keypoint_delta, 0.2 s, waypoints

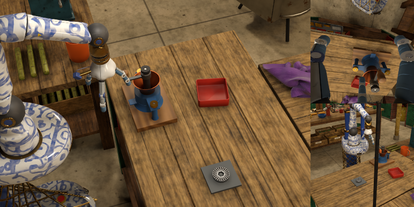R -235 1272 1222, 0 100 0, 7 0 100, 142, tips 0 -82 147, 71 41 147, -71 41 147. Base. Camera 2295, -4 74 67, 100 5 0

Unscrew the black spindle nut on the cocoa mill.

R500480500
